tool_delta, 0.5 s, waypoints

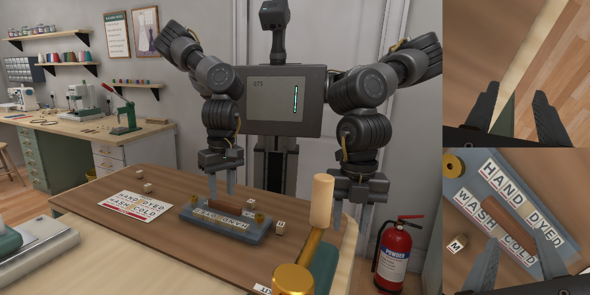R -5 332 648, 0 100 0, -87 0 -49, 40. L 271 345 510, 0 100 0, 96 0 -27, 40. Base. Camera 433, -1 30 95, 100 2 0

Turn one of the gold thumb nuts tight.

R459523500500500393500 L517412500500500502500 B500500501
